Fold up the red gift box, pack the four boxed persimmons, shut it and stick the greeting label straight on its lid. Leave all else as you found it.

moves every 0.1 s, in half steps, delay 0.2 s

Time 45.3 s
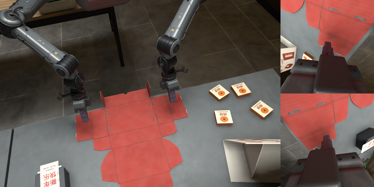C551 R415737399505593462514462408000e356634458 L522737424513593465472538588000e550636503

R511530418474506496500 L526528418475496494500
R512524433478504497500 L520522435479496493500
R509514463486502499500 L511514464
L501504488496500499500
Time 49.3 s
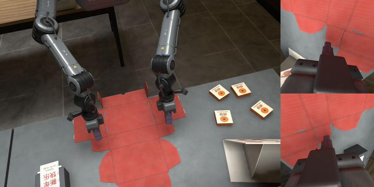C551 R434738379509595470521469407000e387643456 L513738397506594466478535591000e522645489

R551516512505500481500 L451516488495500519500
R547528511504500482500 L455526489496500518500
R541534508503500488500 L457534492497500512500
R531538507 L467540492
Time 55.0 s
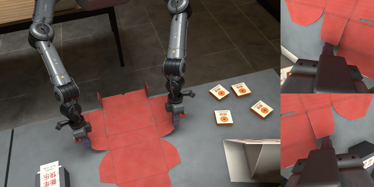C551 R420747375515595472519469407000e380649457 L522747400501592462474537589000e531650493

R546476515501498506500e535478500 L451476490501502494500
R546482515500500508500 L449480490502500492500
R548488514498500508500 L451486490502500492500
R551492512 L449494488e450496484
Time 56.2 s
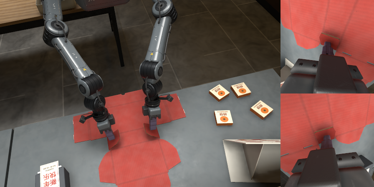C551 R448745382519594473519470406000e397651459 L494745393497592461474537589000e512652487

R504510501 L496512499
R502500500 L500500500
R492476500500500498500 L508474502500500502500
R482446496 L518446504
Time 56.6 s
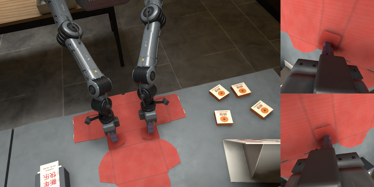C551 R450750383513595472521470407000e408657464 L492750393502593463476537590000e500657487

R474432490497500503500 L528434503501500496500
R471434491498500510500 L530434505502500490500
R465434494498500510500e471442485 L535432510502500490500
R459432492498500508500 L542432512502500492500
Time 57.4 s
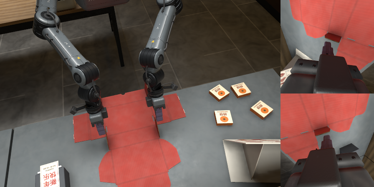C551 R437728379507595470522469408000e389637456 L505727396508593463478537590000e520639488

hold
L500500500
hold
R494502501498500500500 L505500505
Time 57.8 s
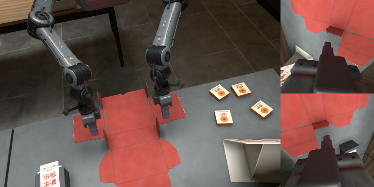C551 R432727378507595470523469408000e385636456 L510727397509593464478537590000e525637489

R458504511492504498500 L530502528496496499500
R421504520486506499500 L557504553490494498500
R407506529484506496500e370478510 L570508568487494495500
R410508532484508496500 L570510570487492495500
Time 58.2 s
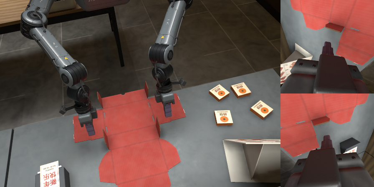C551 R425727379507594466521466408000e379635455 L515727401510592462477540589000e529636491

R412516534484508496500 L562516568488492497500
R417526538482506496500 L555526571488494497500
R425540546482508498500 L546540575488492497500e560510558
R435550550484508498500 L536550574488492497500
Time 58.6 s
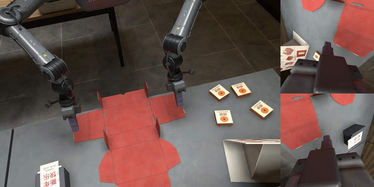C551 R405730387507589454515454413000e352632459 L530730417516587453474549583000e551635505

R444556546486506497500 L530558565489494495500
R453564542488506497500e447546531 L524566555491494496500
R476566525492504498500e475548517 L509566533494496499500
R496562509 L497560512
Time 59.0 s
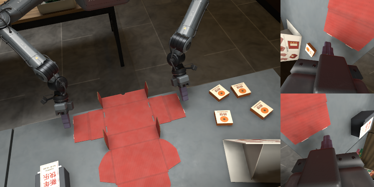C551 R392741397506582444509443418000e335637466 L537741432521582447471557577000e562639516

R510536500 L492536498
R516512502 L487514495
R519504505 L481504495
R527504507 L471504493
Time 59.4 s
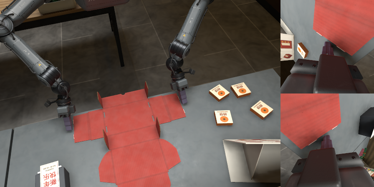C551 R391752400505581442508441419000e334646467 L537751435522581446470559575000e562646517

R523502506 L475502494
R518500504 L481500495
R518494504 L482492496
R516484504 L482484496e501484496
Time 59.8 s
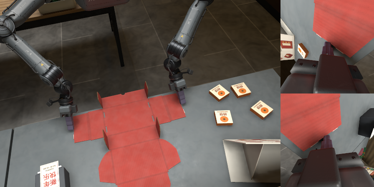C551 R393751400504581441508441419000e335646466 L535751434524581446470559575000e561647516

R516474502 L483474494
R520468503 L479468493
R525468506 L477468494
R527470507 L475470494
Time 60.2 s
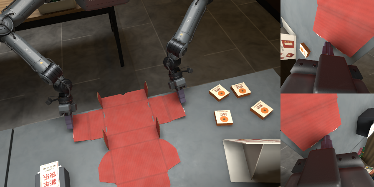C551 R393748400503581441508441419000e335645467 L535748434524581446471559575000e561645515

R527474507 L475474494
R521482505501496496500 L478482497501504504500
R499508498511488498500 L502506500508512508500
R475534492521480499500e491496504 L528532505516520510500
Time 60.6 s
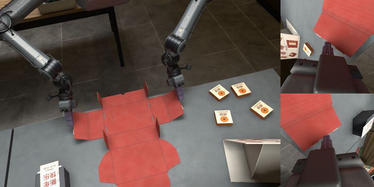C551 R395742401504581441508441419000e334642467 L532742433524581446470559575000e561642515

R473550492522480501500e505502497 L530550505520520509500
R485550492522484503500 L516552502523516508500
R504534499522492503500 L495534497523508508500
R519512505522498503500 L481512495521502507500
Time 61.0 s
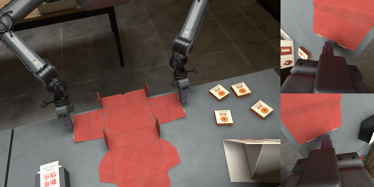C551 R391750399509588454519453414000e334642467 L537749434512588455477547585000e562642517

R519502507524498495500 L479500495517502514500
R518494504522498485500 L486494497513502524500
R519482507520498476500 L484482496507502530500
R519470505518498469500 L481470495502502535500
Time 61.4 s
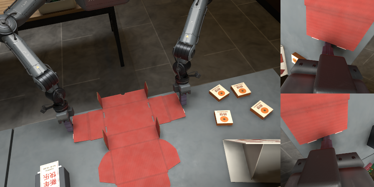C551 R392752399511595470521468408000e341643463 L535752434504595468476532592000e558644512

R524462504518496467500 L477460494499504537500e522490522
R527456507518496469500 L473456493500504535500e515486514
R531448507517496471500 L469448493502504533500
R535444508518494476500 L463444491505506530500
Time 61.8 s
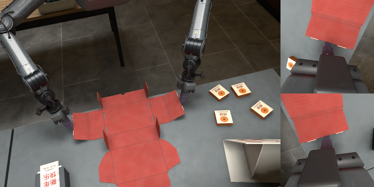C551 R395745400531594483516477404000e337643465 L533745433480594471471523593000e562643516

R547442511520492486500 L453442489511508521500
R559442512519492498500e547466476 L442442484518508510500
R571450513519490509500 L431448479522508501500
R578462517517490516500 L423460479522508493500
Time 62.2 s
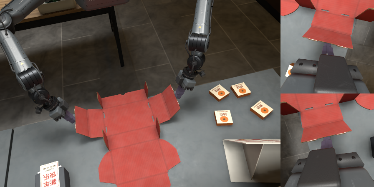C551 R403733402543590498518489402000e337640465 L525733431462590478472511595000e562639516

R588474521509496523500 L414474482516506483500
R589484523498500524500 L410486481510502476500
R583498522494500523500 L414498482506500477500
R576510518495500519500 L422510483505500481500
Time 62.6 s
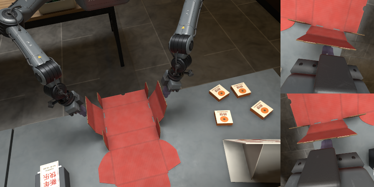C551 R421726406531595507523500403000e355633458 L507726427469595493477500597000e548634502

R566520516496500516500 L436520485504500482500
R554526515497500514500 L447526487503500486500e429506469
R529518509498500508500 L469518493
R508502502499500504500 L492500498501500496500
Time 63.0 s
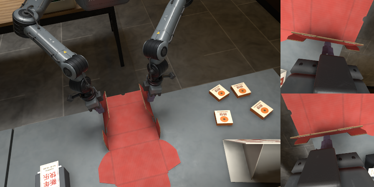C551 R436729410517598504523500403000e372633455 L491728423483598496477499597000e530633492

R487466495498500508500e504466501 L514466503502500492500
R475432494497500514500 L525434506503500486500
R471414491496500516500 L532416505504500484500
R471420493497500514500e502438509 L527420507503500486500
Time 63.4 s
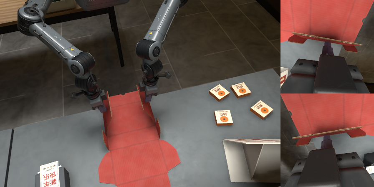C551 R437725410511599503523500403000e378631455 L491725423488599498477499597000e525631490

R482452496498500508500 L515450506502500492500
R494484501 L506484501
hold
L500500500
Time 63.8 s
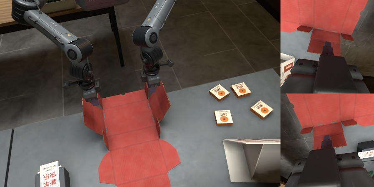C551 R432712409503600500523500403000e378619457 L496711424496600499477500597000e525621491

hold
hold
hold
R500502498
hold
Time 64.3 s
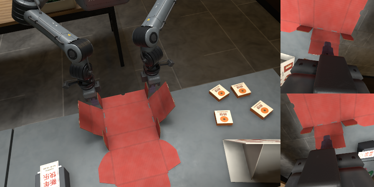C551 R432711409503600501523500403000e378619457 L496711424496600500477500597000e524621491

hold
hold
R543510510501500496540 L503504470493500496540
R586522520502500490540 L509508438487500495540
R599532524503500488540 L512512431485500494540
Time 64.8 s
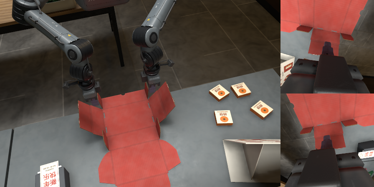C551 R432712409503600501523500403000e378619457 L496711424496600500477500597000e524621491

R591538522503500488540 L512516433483500494540
R573558520503500488540 L509524434483500494540
R556578513503500488540 L511532439483500494540
R537590509503500488540 L508540448485500494540
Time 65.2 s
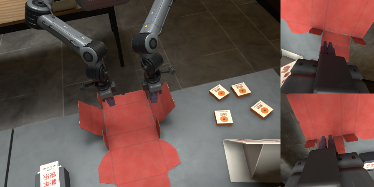C551 R452718413511599503523500403018e389626457 L498714410500599489477511597013e516625487

R521592505503500488540 L508544459487500495540
R508584502502500490533 L508540467487500495537
R502570500500500492500 L508532473489500495500
R500538500 L504518484
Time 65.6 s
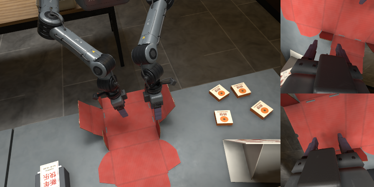C551 R461737416520598505523501403075e395640458 L500722399504598478478522595071e508634485

R498512500
hold
R500500500 L502500499
hold
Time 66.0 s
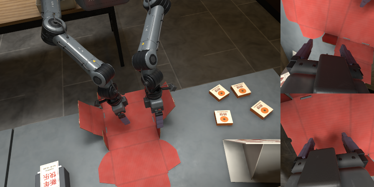C551 R461746416523597505523500403094e395647458 L501726395506596474478527594093e505638485

hold
hold
hold
R500520500e507506504 L500532498
R500538500500500498500 L499564498
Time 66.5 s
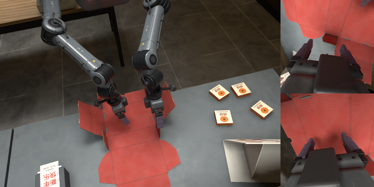C551 R461746416523597505523500403094e395647458 L501726395506596474478527594093e505638485

R500538502 L496574501e466556504
R498526501 L498564501498498500500e472552506
R500520500 L500542502
L500526510500500500500
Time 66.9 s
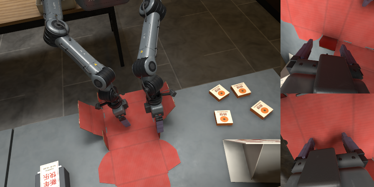C551 R461751416524597506523500403094e397649459 L501737395506596474478527594093e499647485

L500508516
L499494520
L494480523504500501500
L493476531508500502500
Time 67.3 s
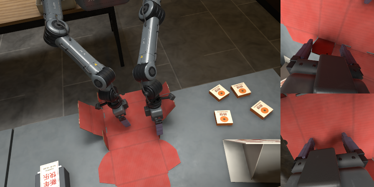C551 R461751416524597506523500403094e397649459 L500744397507596473478527594094e501651486

L491474539508500502500
L491476547508500502500
L487482556512500503500
L485488562514500503500
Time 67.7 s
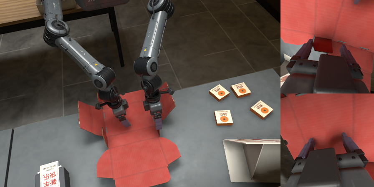C551 R461751416524597506523500403093e397649459 L499738401506597476478525594094e511642486

L484496566514500503500
L484506566514500503500
L485516564
L486526558510500502500
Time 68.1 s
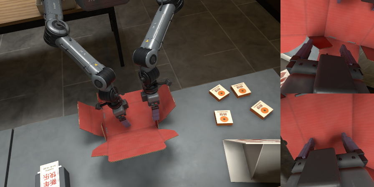C551 R461751415524597506523500403093e397650459 L496734412505598481477520595094e520636488

L488530549
L492528533
L505510495504502501500
L515490454500502500500
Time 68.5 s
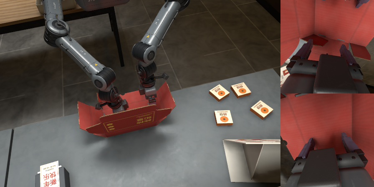C551 R461751415524597506523500403093e397649459 L493735422504599484477517596094e527635490

L521484431496500499500
L520484433496500499500
L514488458498500500500
hold
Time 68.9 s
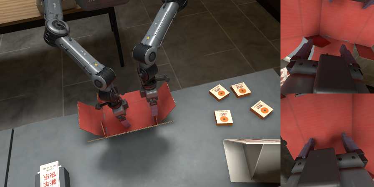C551 R461751415524597506523500403093e397650459 L495733414505598481478520595094e523636489

hold
hold
hold
hold
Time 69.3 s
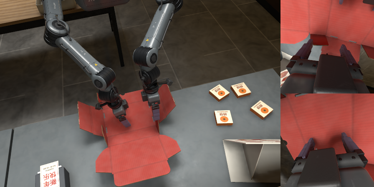C551 R461751415524597506523500403093e397650459 L497731409505598480478521595094e518636487

hold
L501504502
hold
L501502502
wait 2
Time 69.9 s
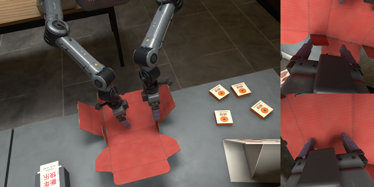C551 R461751415524597506523500403093e397650459 L497732409505598480478521595094e519636487

L500466502e506470499
L496438507500500500460
L480446534496500499460
L455472567492500500460
L448482582492500500500
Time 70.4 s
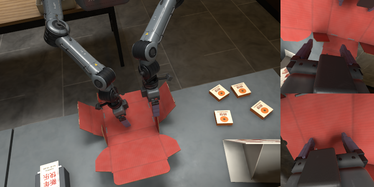C551 R461751415524597506523500403093e397649459 L496723410505598479477522595093e520631488

L448484582492500500466e533478516
L447494584492502498500e525482514
L450502587492502498500e515494508
L452512587492500500500e509502504
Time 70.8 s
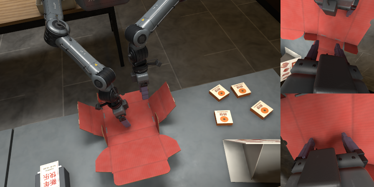C551 R461751415524597506523500403093e397650459 L485719427506596472478529593053e531625493

L455522584492500500500e497508497
L461540579492500498500
L465556568492500500500
L477574546492502500500
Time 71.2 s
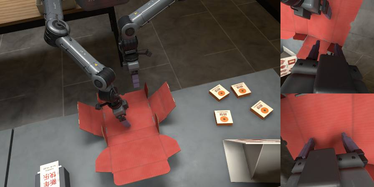C551 R461751415524597506523500403093e397649459 L474722446506593465478536591048e533625493

L490588524492502498500
L498584510492500498500e483552492
L499566504494500501500
L501536502496500501500
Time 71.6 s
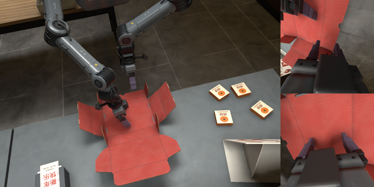C551 R461751415524597506523500403093e397649459 L470739454507591459479542589048e529636491

L501512502
hold
hold
L500522502
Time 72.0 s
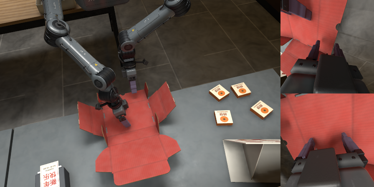C551 R461751415524597506523500403093e397649459 L470746454507590456479544587048e528641491

L498540501
L499536498
L502522490500498500500
L505508487
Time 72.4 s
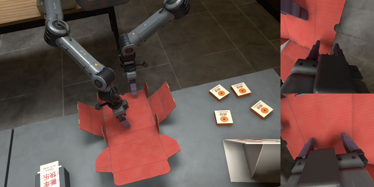C551 R461751415524597506523500403093e397649459 L470751454507590457479544587048e527645491

L505494489
L504480493
L502470492e500476498
L503464488504500501500e503466497
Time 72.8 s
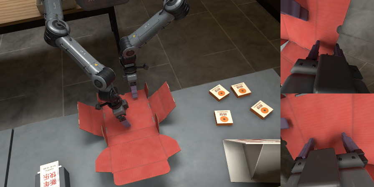C551 R461751415524597506523500403093e397649459 L471752452507590457478544587049e526646491

L504462484508500502500e506468499
L506460477510500502500
L507464473510500502500
L506466466512500503500
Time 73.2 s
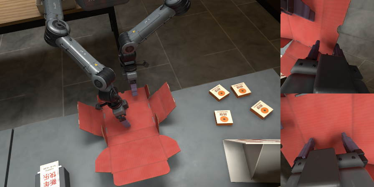C551 R462751415524597505523500403093e397650459 L471745450506592461478539589049e527640491

L509472461512498503500
L511480453509498504500
L512490451509500504500
L510500457508500502500
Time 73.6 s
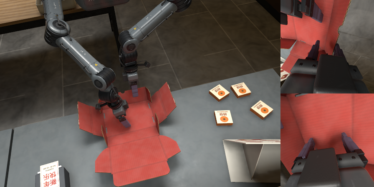C551 R462751415524597505523500403093e397650459 L473738443504595471478530593050e528636491

L508510465504498501500
L507522481
L504532491502500500500
L502538499512500501500
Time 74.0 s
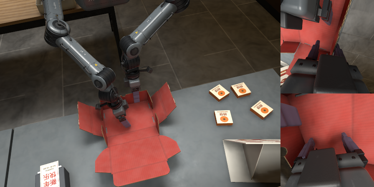C551 R462751415524597505523500403093e397650459 L474739435502597476477524594049e526636490

L502540499524500504500
L502540499527498507500
L501540502527498506500
L500538502516500504500
